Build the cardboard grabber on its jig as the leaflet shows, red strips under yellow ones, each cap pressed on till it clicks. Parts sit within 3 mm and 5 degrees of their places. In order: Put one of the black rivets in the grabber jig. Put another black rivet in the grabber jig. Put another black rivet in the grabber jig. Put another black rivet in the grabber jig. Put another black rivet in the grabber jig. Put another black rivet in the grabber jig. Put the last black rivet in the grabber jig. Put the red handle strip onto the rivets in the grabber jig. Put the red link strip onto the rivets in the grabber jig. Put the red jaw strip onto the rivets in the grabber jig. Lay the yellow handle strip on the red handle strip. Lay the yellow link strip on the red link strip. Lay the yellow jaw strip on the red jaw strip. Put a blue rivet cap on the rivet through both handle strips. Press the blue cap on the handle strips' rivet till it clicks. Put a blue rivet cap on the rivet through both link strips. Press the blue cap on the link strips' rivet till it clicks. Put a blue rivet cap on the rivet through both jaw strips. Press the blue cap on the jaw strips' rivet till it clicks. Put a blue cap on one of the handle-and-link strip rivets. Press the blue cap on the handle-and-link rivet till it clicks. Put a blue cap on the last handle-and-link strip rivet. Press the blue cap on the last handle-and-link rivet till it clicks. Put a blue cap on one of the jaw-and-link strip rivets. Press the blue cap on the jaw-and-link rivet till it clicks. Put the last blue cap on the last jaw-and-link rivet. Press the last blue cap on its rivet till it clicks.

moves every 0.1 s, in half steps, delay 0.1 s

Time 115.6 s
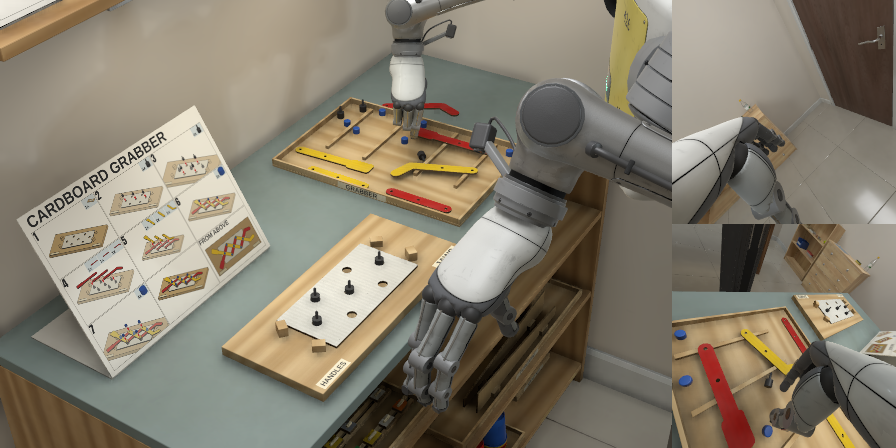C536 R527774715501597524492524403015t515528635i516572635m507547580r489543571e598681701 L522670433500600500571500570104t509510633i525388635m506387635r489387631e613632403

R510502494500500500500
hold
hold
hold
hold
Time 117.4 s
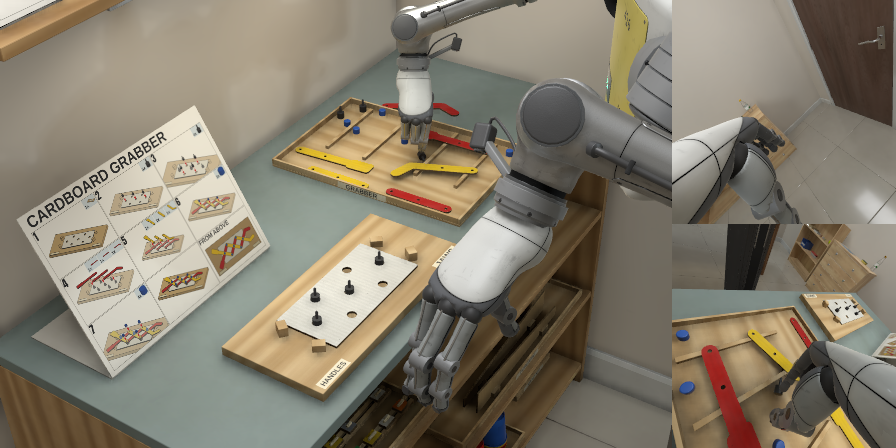C536 R530780713502597524494525403015t515528635i516572635m507547580r489543571e599684700 L522670433500600500571500570104t509510633i525388635m506387635r489387631e613632403

R502500503
R500500509
R498498513
R498498513
R498498513
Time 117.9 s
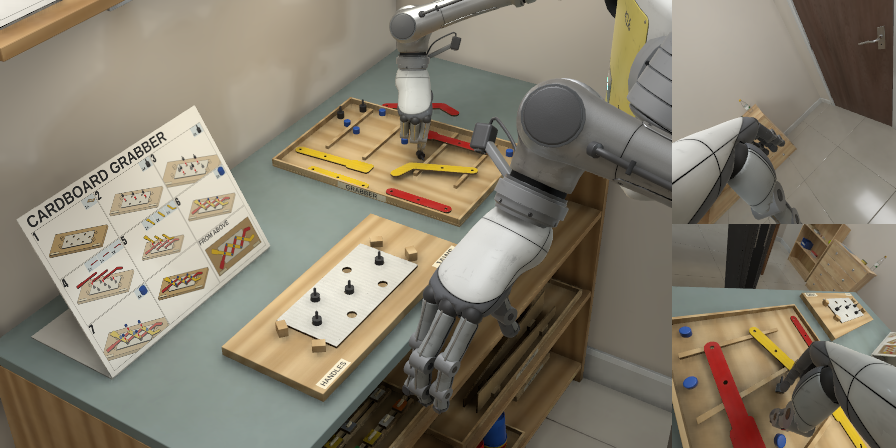C536 R530780715502597524494525403015t515528635i517572635m507547580r489543571e598685699 L522670433500600500571500570104t509510633i525388635m506387635r489387631e613632403

R499500514
R501498513
R500498512
R498498513
R498498513
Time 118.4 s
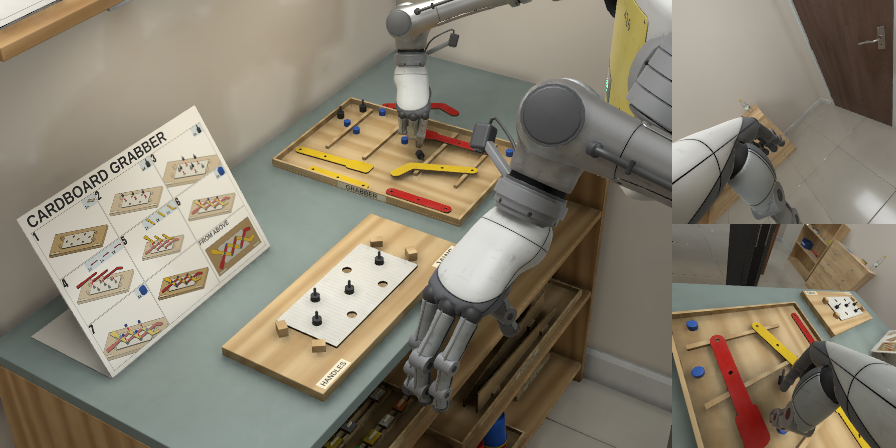C536 R529780719502597524494524403015t515528635i517572635m507547580r489543571e596685699 L522670433500600500571500570104t509510633i525388635m506387635r489387631e613632403

R499492507
R501488502
R503480501
R502476499
R495476498
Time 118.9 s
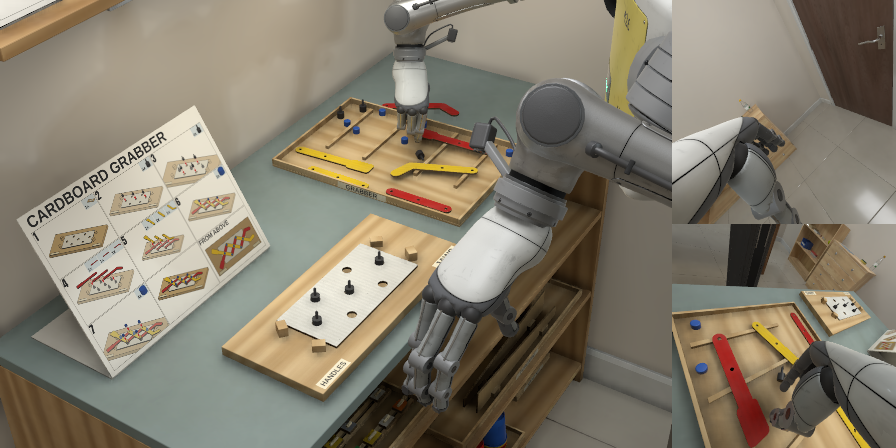C536 R529778720502597525494525403015t515528635i517572635m507547580r489543571e595684700 L522670433500600500571500570104t509510633i525388635m506387635r489387631e613632403

R488480500
R489486501
hold
hold
hold
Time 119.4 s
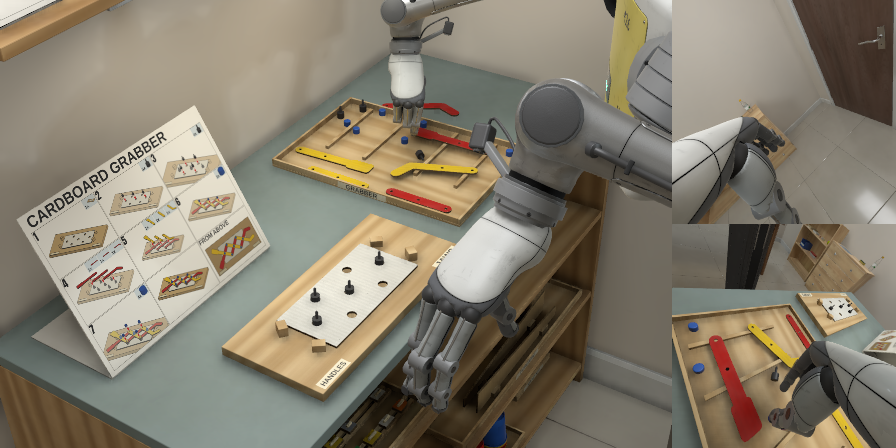C536 R527775720502597525494525403015t515528635i517572635m507547580r489543571e595682700 L522670433500600500571499570104t509510633i525388635m506387635r489387631e613632403

hold
hold
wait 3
R504498495500516500500e506492503
R504498491500532500500
R506500490500538500500
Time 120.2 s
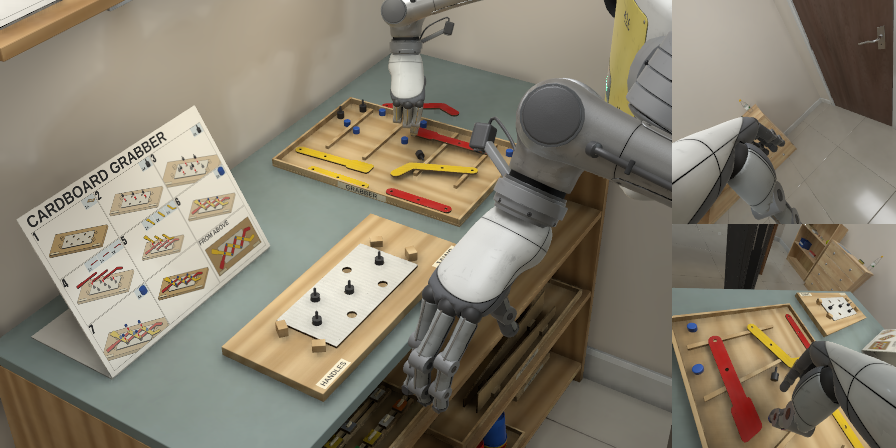C536 R527775720503597524490525404015t515528635i517572635m507547580r489543571e595682700 L522670433500600500571499570104t509510633i525388635m506387635r489387631e613632403

R506500490501538502500
R505500493501538502500
R504500491500540500500
R504500491500538500500
R504498491501538502500
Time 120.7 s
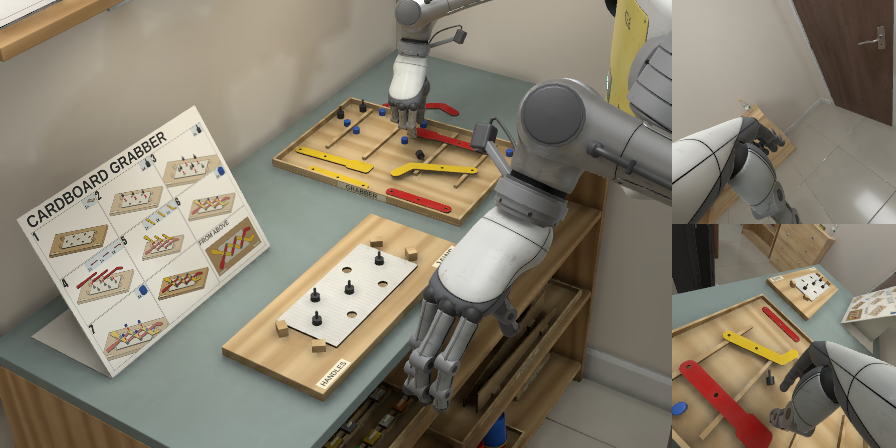C536 R528775718511597522458525413015t515528635i517572635m507547580r489543571e602681701 L522670433500600500571500570104t509510633i525388635m506387635r489387631e613632403

R507500492499538503500
R507500492498538501500
R505500493500538500500
R504500491501538502500
R506500490501538502500
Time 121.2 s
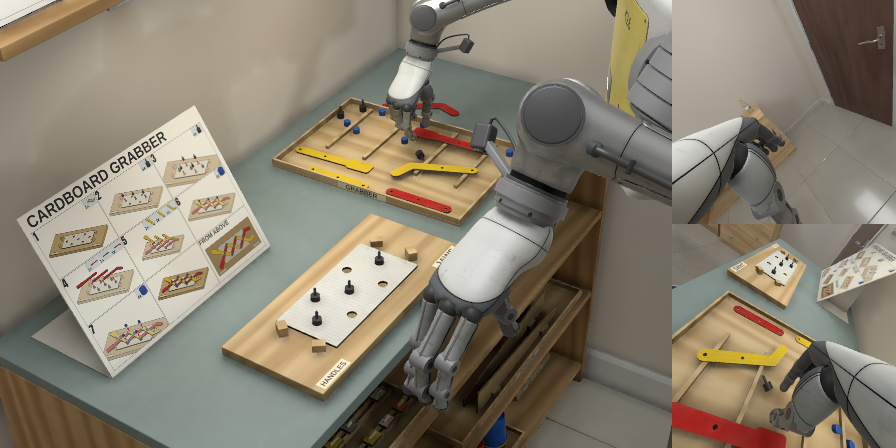C536 R529775716518597517431525432015t515528635i517572635m507547580r489543571e608679701 L522670433500600500571500570104t509510633i525388635m506387635r489387631e613632403

R508500489500536500500e522492502
R518508471500524500500e526490502
R526516456
R521520463
R509520484
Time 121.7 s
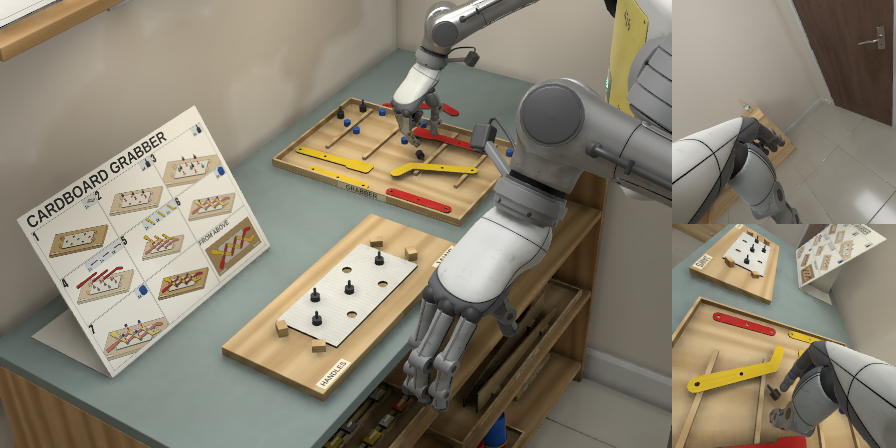C536 R533777710521597512416525451015t515528635i517572635m507547580r489543571e615678702 L522670433500600500571499570104t509510633i525388635m506387635r489387631e613632403

R503518496
R501514502
R499506507
R499500510
R500496512
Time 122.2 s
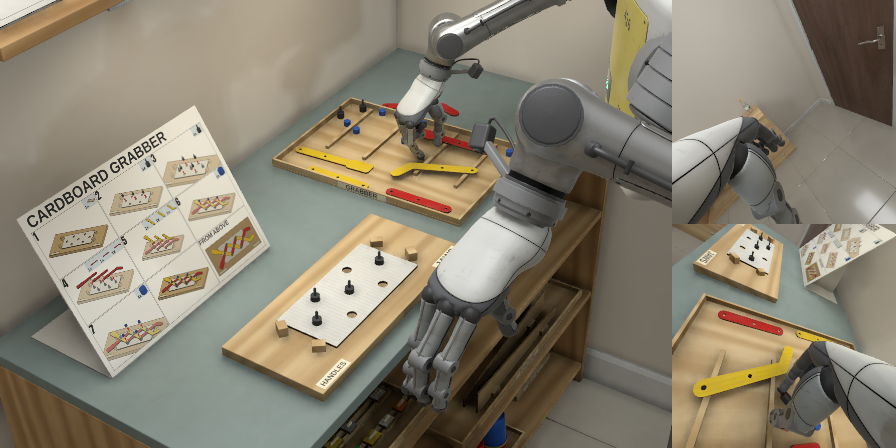C536 R533781709521597512416525451015t515528635i517572635m507547580r489543571e615681700 L522670433500600500571499570104t509510633i525388635m506387635r489387631e613632403

R500498512
R498498513
R498498513
R498498513
R498498513
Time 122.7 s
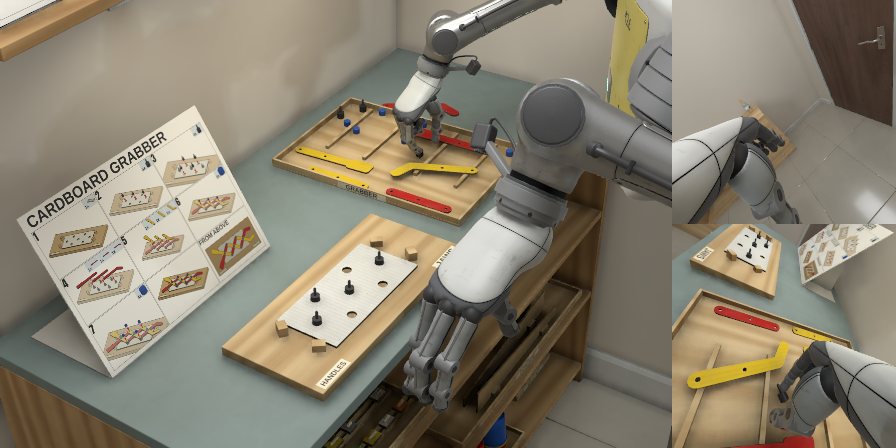C536 R533781712521597512416525451015t515528635i517572635m507547580r489543571e613681701 L522670433500600500571500570104t509510633i525388635m506387635r489387631e613632403

R498498513
R498498513
R499496507
R502490499
R504482495
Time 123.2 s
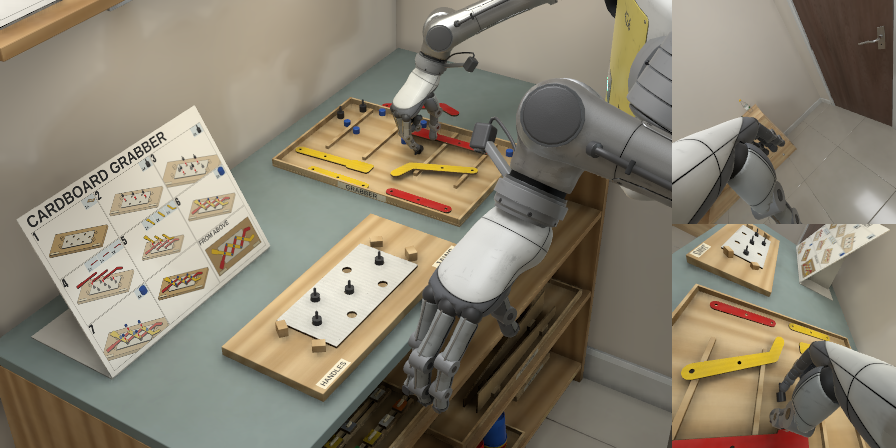C536 R532781715521597512416525451015t515528635i517572635m507547580r489543571e612681700 L522670433500600500571500570104t509510633i525388635m506387635r489387631e613632403

R503476496
R497472506
R493474516
R494482515
hold
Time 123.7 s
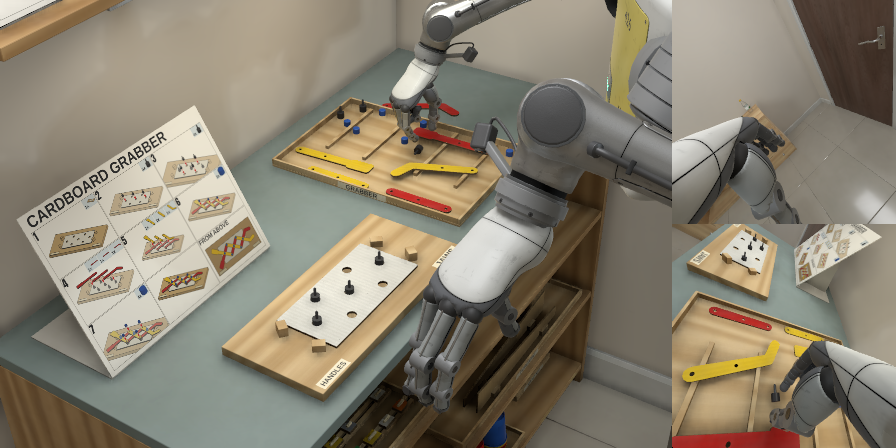C536 R531776716521597513416525451015t515528635i517572635m507547580r489543571e612678702 L522670433500600500571500570104t509510633i525388635m506387635r489387631e613632403

R502498499
hold
hold
hold
hold
